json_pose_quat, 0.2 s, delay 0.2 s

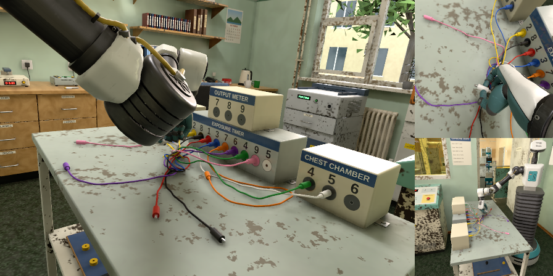R 422 -432 874, -37 37 -85, 87 -18 -46, 1, tips 18 35 106, 18 57 108, 6 45 63, -10 42 56, -22 42 51. Base. Camera -302 -444 1109, 95 -15 -27, -13 -99 8
{"arm": {"position": [0.422, -0.432, 0.874], "rotation": [0.270, -0.766, -0.582, 0.037], "gripper": 0.001, "thumb": [0.018, 0.035, 0.106], "index": [0.018, 0.057, 0.108], "middle": [0.006, 0.045, 0.063], "ring": [-0.010, 0.042, 0.056], "little": [-0.022, 0.042, 0.051]}, "base": [0.000, 0.000, 0.000]}

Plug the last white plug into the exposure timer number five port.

{"arm": {"position": [0.415, -0.479, 0.886], "rotation": [0.265, -0.900, -0.346, 0.002], "gripper": 0.000, "thumb": [0.021, 0.058, 0.091], "index": [0.024, 0.035, 0.091], "ring": [-0.011, 0.042, 0.056], "little": [-0.021, 0.042, 0.051]}}
